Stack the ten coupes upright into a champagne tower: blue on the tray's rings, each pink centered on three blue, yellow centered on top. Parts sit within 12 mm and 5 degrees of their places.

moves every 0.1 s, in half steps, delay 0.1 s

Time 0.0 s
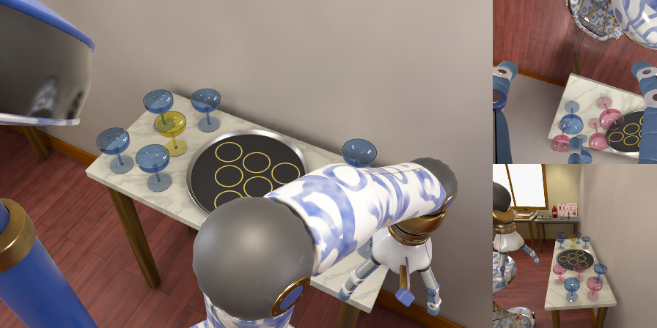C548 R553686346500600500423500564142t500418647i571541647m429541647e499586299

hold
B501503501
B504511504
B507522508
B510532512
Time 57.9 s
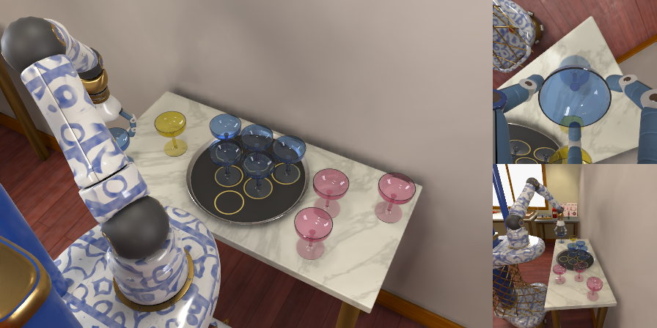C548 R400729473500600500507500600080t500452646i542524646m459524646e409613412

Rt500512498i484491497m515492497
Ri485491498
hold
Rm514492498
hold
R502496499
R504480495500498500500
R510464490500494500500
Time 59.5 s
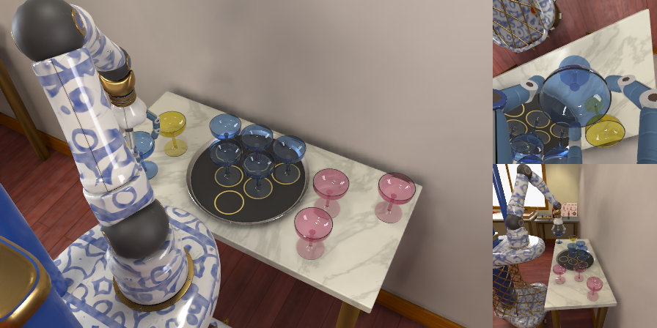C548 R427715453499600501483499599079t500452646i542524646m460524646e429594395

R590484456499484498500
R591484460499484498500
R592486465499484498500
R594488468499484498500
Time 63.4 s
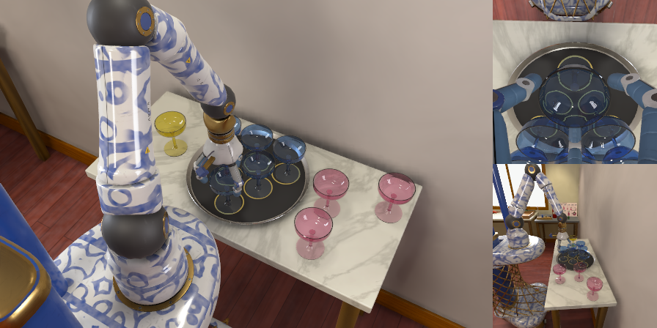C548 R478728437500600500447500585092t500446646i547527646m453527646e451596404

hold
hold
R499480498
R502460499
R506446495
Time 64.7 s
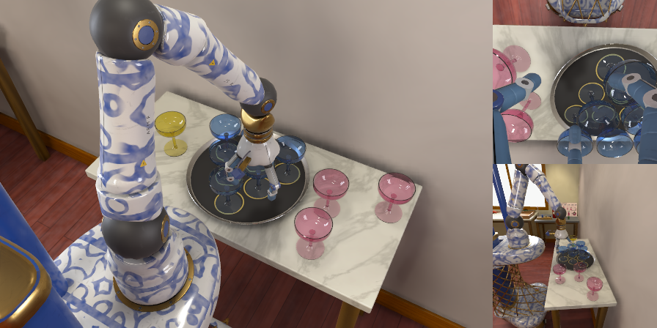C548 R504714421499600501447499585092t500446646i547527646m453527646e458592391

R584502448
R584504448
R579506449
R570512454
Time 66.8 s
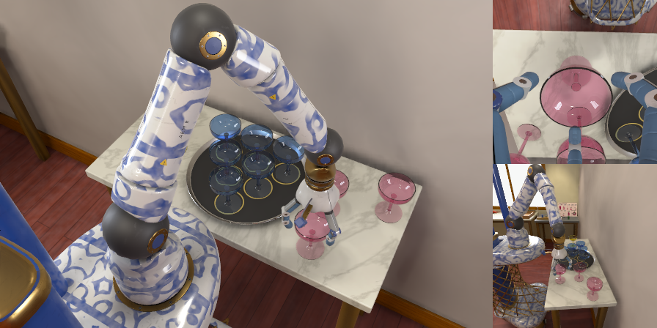C548 R531729404500600500447500585097t500443646i549529646m451528646e480602400

Rt500504500i497498500m503498500
Rt500506500i495497500m505497500
hold
Rt500503500i495497500m505497500
Rt500504500i495497500m504497500
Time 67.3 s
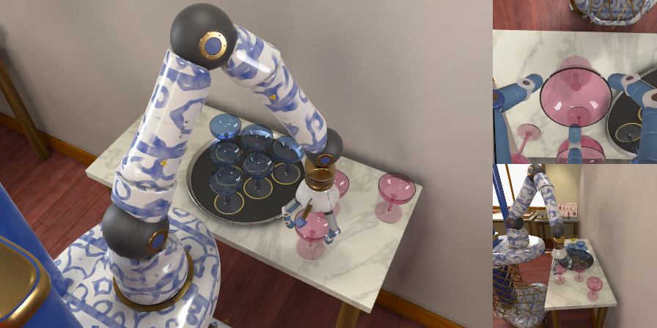C548 R531729404500600500447500585086t500449646i545526646m456525646e480602400

R500500500t500504500m504497500
Rt500501500i499499500m502499500
Rt500504500i493496500m507496500
Rt500509499i487493498m513493498
Rt500512499i484491498m516491498
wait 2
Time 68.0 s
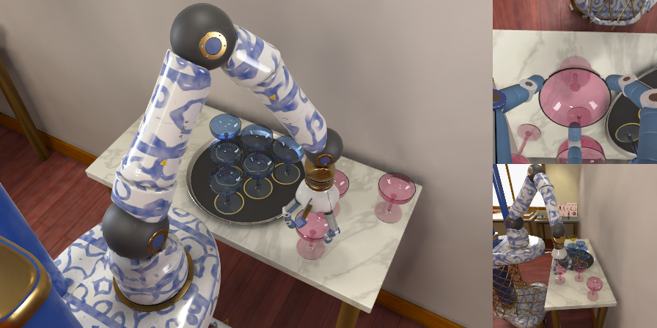C548 R531729404500600500447500585081t500451647i543524646m458524647e480602400

R497478502
R492456509
R476440524
R459432542
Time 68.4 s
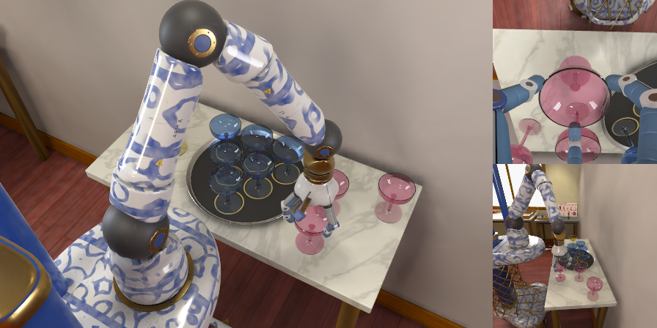C548 R528721406501600500447500585081t500451647i543524646m458524647e474598397

R447430553
R443434557
R441438558
R441438561
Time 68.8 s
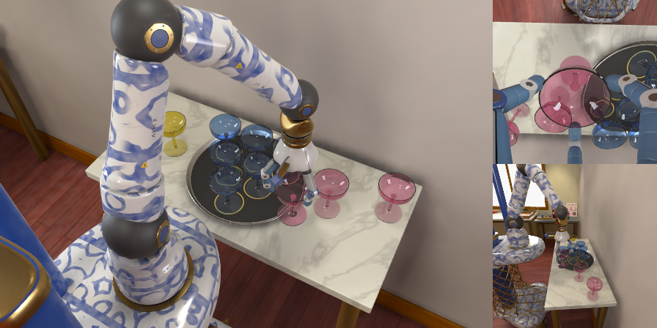C548 R516706419501600500447501585081t500451647i543524646m458524647e460591389

R439446565
R436458567
R431472571
R428482573
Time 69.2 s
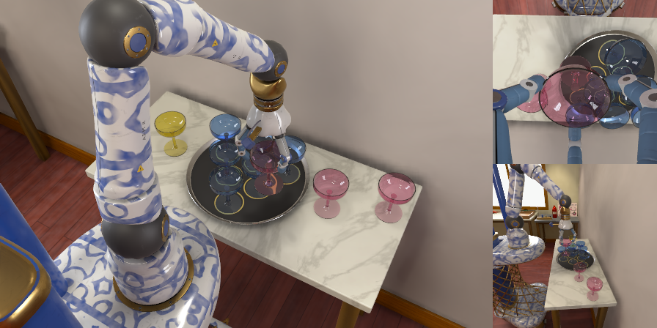C548 R503697431501600499447501585081t500451647i543524646m458524647e455589384

R430488569
R436490564e477506520
R449492552
R466494534
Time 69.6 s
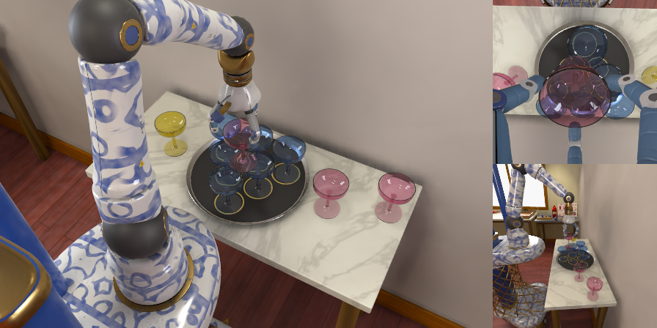C548 R487694447501600499447501585081t500451647i543524646m458524647e449590388

R484498515
hold
R500498500501498502500
hold
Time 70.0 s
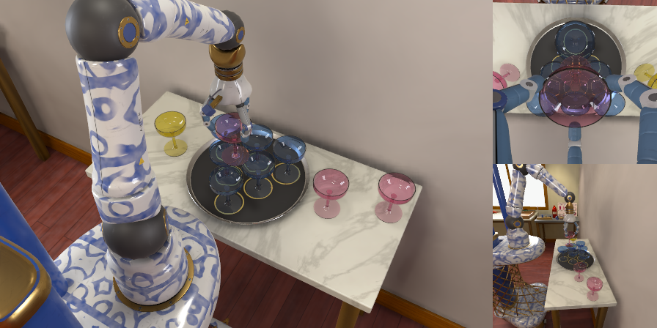C548 R485694449500600500447500585081t500451647i543524646m458524647e449590389

hold
R501512502
R503524500502502499500
R502526499
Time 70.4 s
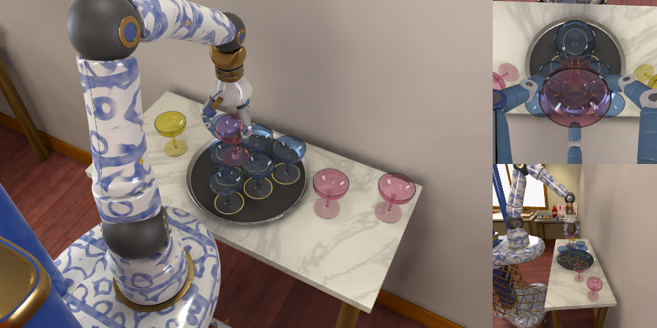C548 R485696449500600500447500585081t500451647i543524646m458524647e449591390

R499524498
R500518500i485493498
R500512500
R500506500
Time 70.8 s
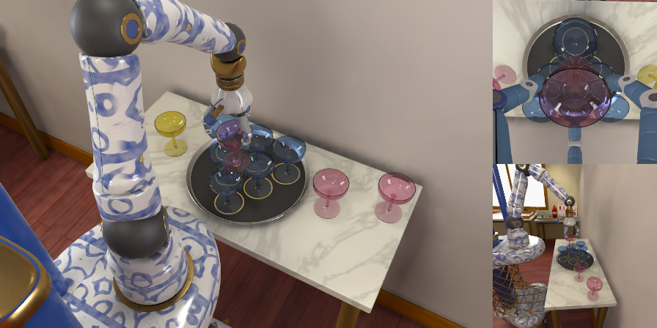C548 R485701449501600500447500585081t500451647i543524646m458524647e449592392

R500504500
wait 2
Rt500508499i488495499m511494498
R500502500t500503500i496498500m504498500
Rt500499500i501500500m499500500
Rt500499500i501501500m499500500
Rt500498500i501501500m499501500
Rt500498500i502501500m498501500
Rt500494500i505503500m495503500
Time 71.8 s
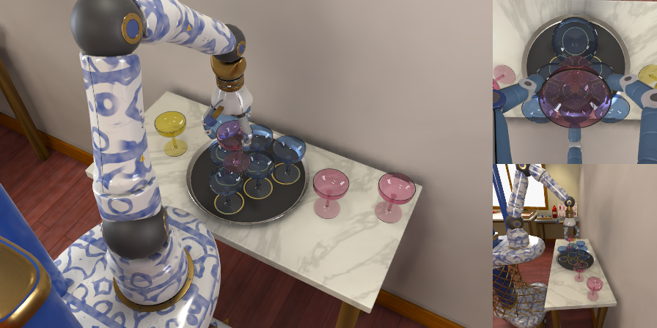C548 R485701449501600500447500585086t500449647i544526646m456525647e449592393

Rt500494500i505503500m494503500
hold
hold
R502478499
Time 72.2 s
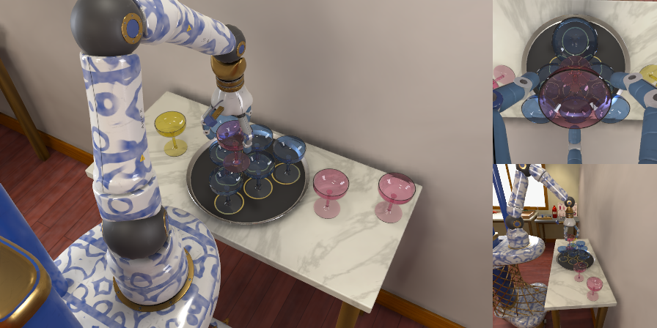C548 R485701449500600500447500585097t500443647i549528647m451528647e449592393

R502456499
R506442498
R515440496
R537454489
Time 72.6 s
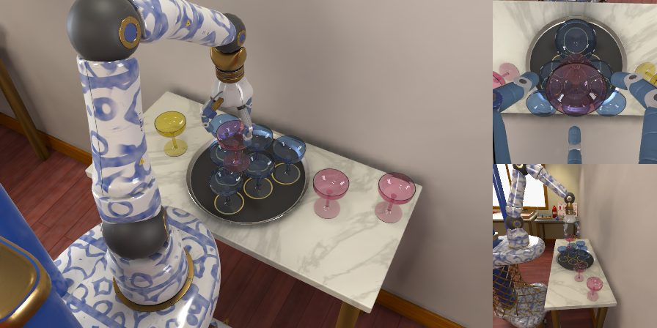C548 R486691449501600501447500585098t500443647i549528646m451528647e449590386

R559474485
R580488479498500501500
R592496475
R595502472
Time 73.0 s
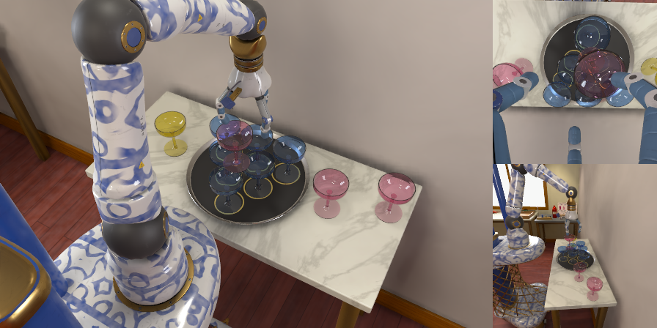C548 R500686445500600500447500585098t500443647i549528646m451528647e453591389

R593508474
R587526476e531520544
R580544479e536526550
R573560479e542530548
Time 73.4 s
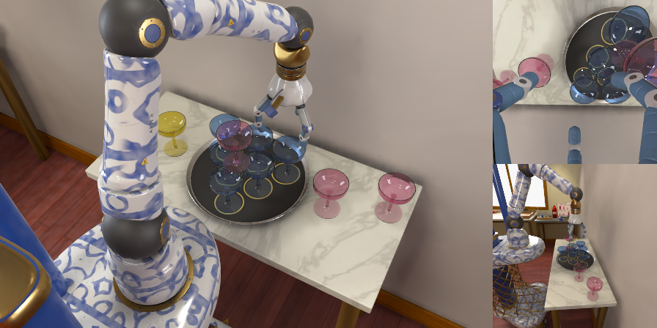C548 R520690440499600500447500585098t500443647i549528646m451528647e461595398

R568568480
R565572483
R562574482
R553574484
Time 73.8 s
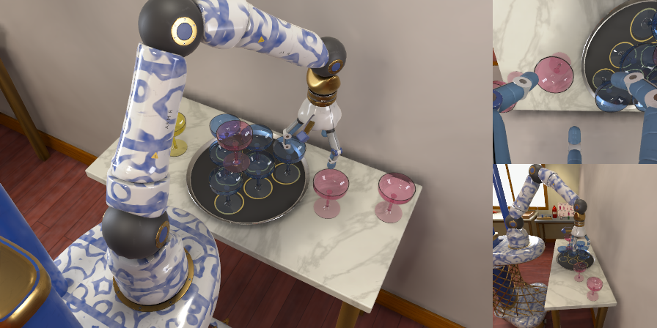C548 R535705436499600500447500585098t500443647i549528646m450528647e473604407

R543572487
R525558493
R510542497500500500500
R502522499
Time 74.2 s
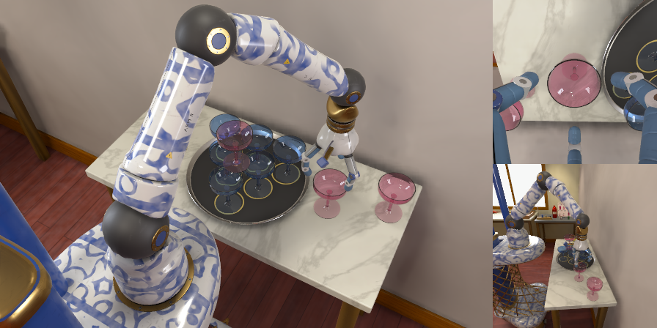C548 R543720433499600500447499585098t500443647i549528646m450528647e482611412

hold
hold
hold
hold
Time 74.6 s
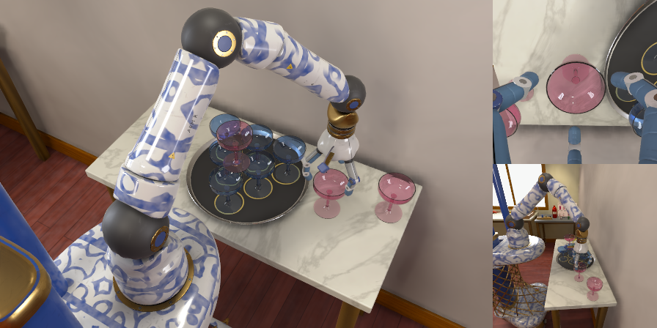C548 R544721433499600500447500585098t500443647i549528646m450528647e482611412

R500512503
R498524504500500497500e501512514
R498528504
R500526500
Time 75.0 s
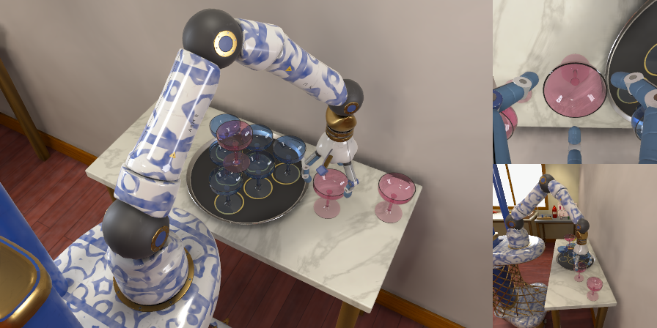C548 R543726434500600500447500585098t500443647i549528646m450528647e482613414

R502520499
R500512500
hold
hold
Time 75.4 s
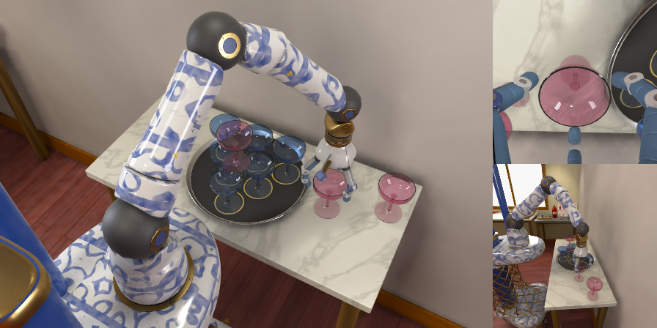C548 R543729434500600500447500585098t500443647i549528646m450528647e483614415

R500500500
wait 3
Rt500506500i495497500m504498500
hold
Rm504498500
Rt500503500i495497500m504498500
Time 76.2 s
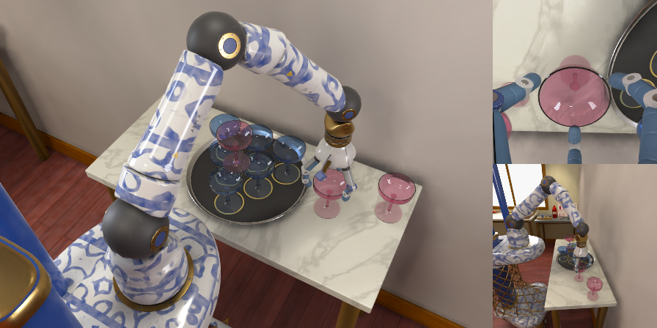C548 R543729434500600500447500585089t500448647i545526646m453526647e483614415

Rm504498500
Rt500504500i496497500m504498500
Rt500499500i501500500m504498500
Rt500499500m504498500
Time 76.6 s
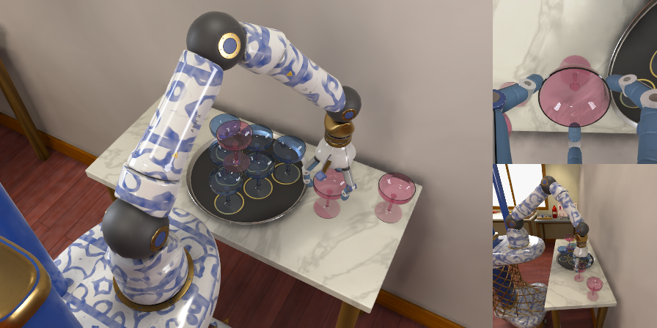C548 R543729434500600500447500585084t500449647i543525647m458524647e483614415

Rt500502500i497498500m502499500
Rt500508499i490495499m508496499
Rt500512499i485492498m513492498
Rt500513498i484491497m515491497
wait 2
R498480501t500511499
R497458502500502500500
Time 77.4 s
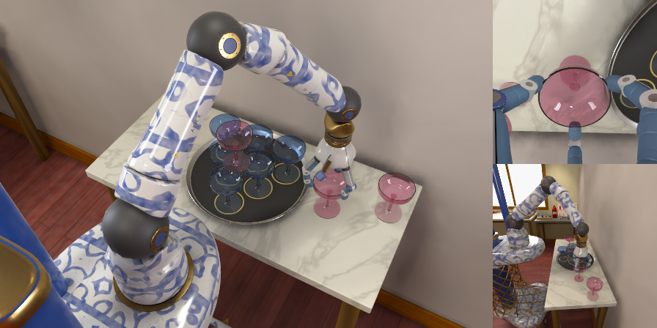C548 R543729434500600500447500585080t500451646i542524646m459523647e483614415

R486438508500506500500
R479422516500508500500
R471416522500506500500
R467416526500506500500
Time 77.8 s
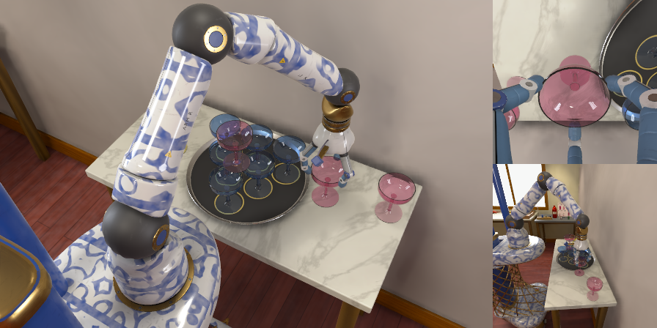C548 R540714437501600500451500587080t500451646i542524646m459523646e475606410

R462418529498508501500e453474485
R457424533500508503500e455478487
R445442540501506502500
R435460547500506500500
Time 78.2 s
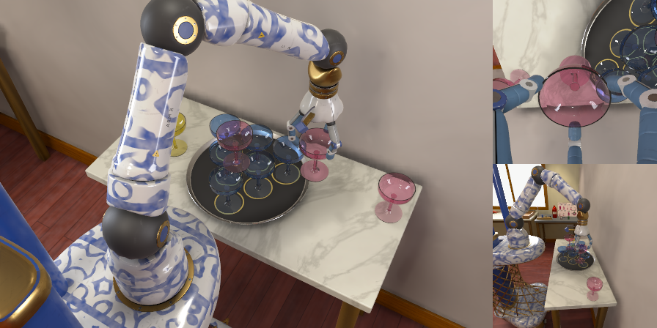C548 R531696443500600500456500590080t500451646i542524646m459523646e465600406

R430474554498508501500
R427484556500508503500
R429492555501506502500
R435500550500506500500
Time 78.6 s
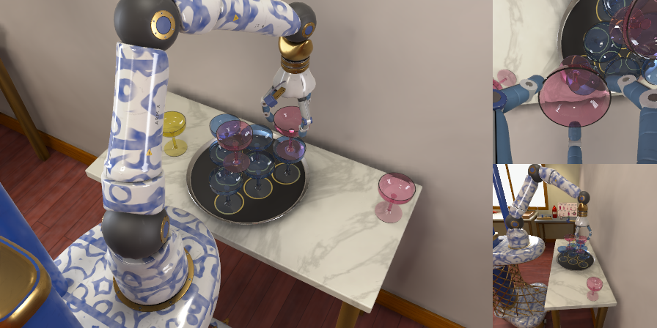C548 R515691455500600500461500592080t500451646i542524646m459523646e457598406

R452506537
R468510524501504502500
R485508509
R497502502
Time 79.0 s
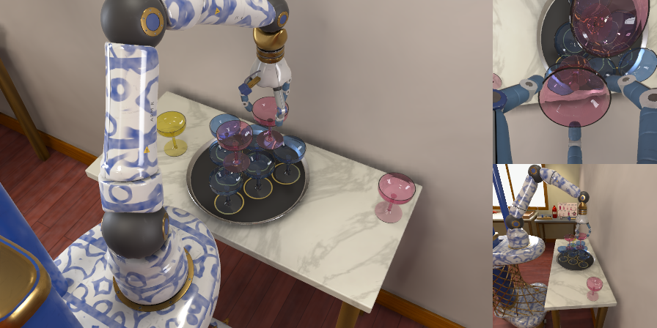C548 R505693462500600500464500593080t500451646i542524646m459523646e454599407

R500498500
hold
R500500500
R500510500
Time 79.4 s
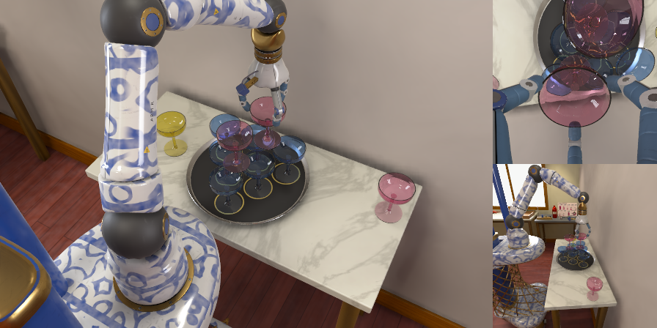C548 R505693462500600500464500593080t500451646i542524646m459523646e454599407

R500522500e494508512
R500526500499500498500
R500526500
R499518498
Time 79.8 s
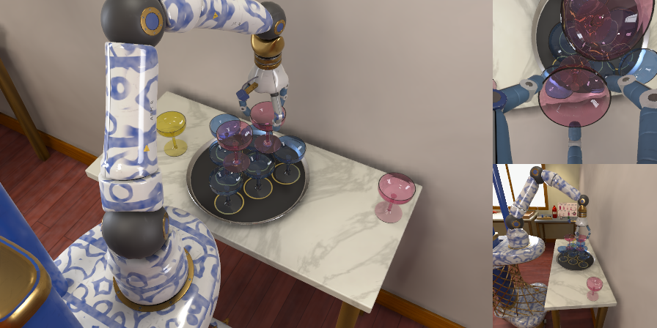C548 R505699462500600500464501593080t500451646i542524646m459523646e453601410

R500512500
R500508500
R500504500i485492498m515493498
hold
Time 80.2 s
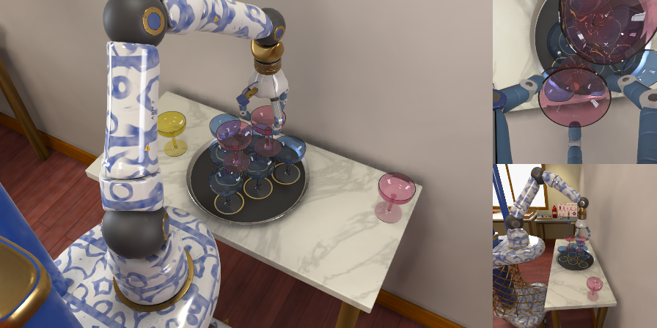C548 R505701462500600500464500593080t500451646i542524646m460524647e454602411

hold
R500500500t500505499i492496499m507496499
Rt500499500i499500500m500499500
Rt500499500i501500500m499500500
Rt500499500i501501500m499501500
Rt500498500i502501500m498501500
Rt500497500i502501500m498501500
Rt500493500i506503500m493504500
Rt500495500
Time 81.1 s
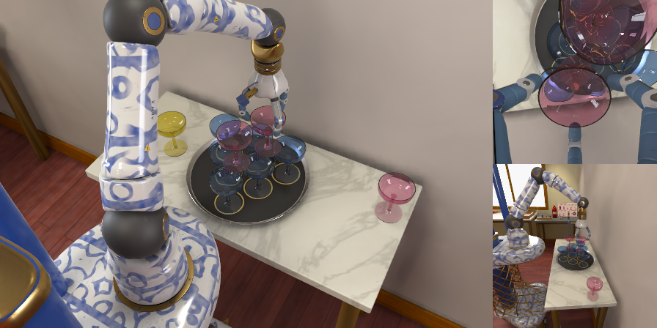C548 R505701462500600500464500593090t500446646i546526647m455526647e454602411

hold
hold
hold
hold
R500478500
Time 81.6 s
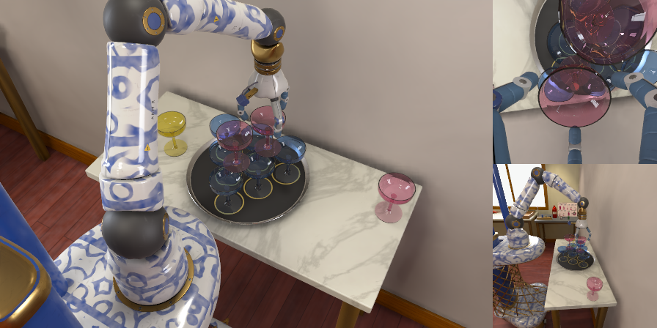C548 R505701462500600500464500593098t500443646i549528646m451528647e454602411

R502456499
R509444495
R521442491
R545460480
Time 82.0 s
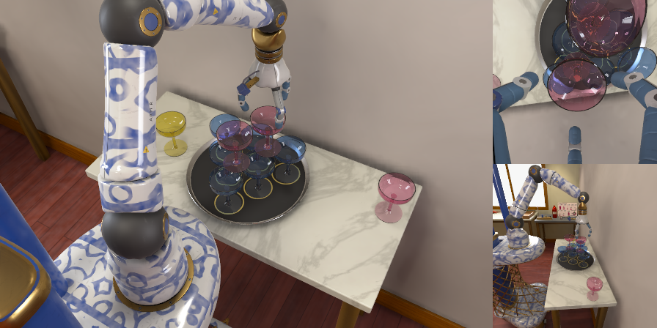C548 R507690461500600500464500593098t500443646i549528646m451528647e454599407

R569480472
R586492464
R594498461
R595502460e548520516
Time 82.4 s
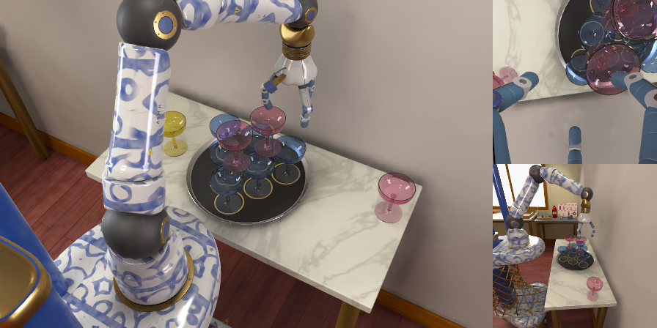C548 R525687454500600500464500593098t500443646i549528646m451528647e463601408

R596506461e552526518
R592520462e556530517
R589536462e559534515
R585546463e563538512
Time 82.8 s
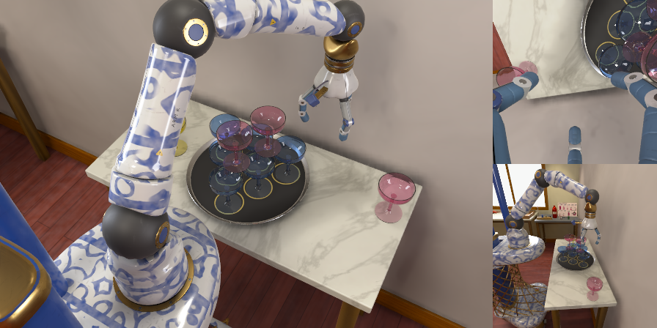C548 R545691446500600500464500593098t500443646i549528646m451528647e475608412

R583552467e563542510
R583554467e566546507
R582554465e567548502
R582552465e568552496
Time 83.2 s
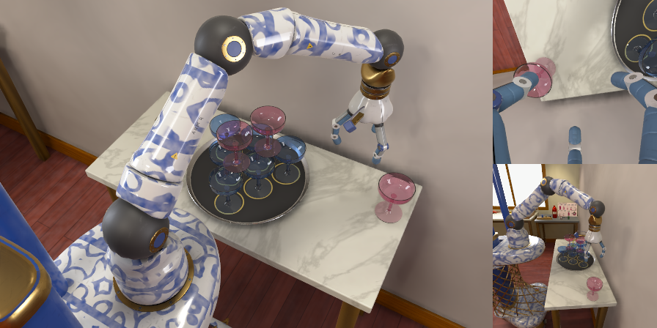C548 R562702439499600500464500593098t500443646i549528646m451528647e487615413

R578554467e566558494
R574556471502500499500
R563558474
R541550484
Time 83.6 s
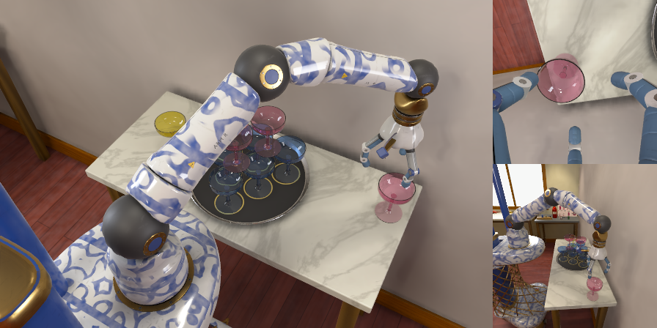C548 R580716431499600500464500593098t500443646i549528646m451528647e505632411

R520540493
R506522498
hold
R498500501
